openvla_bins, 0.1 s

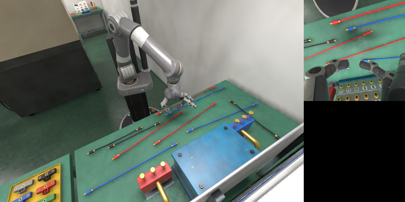R 144 47 867, 14 75 65, 98 -21 4, 26, tips 0 -26 158, 30 125 157, 0 23 160, -30 122 159. Base. Camera 811, -12 -71 -70

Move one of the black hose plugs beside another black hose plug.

146 125 133 123 126 125 44 128 128 128 128 128 128 128 128 128 128 128 128 128 128 128
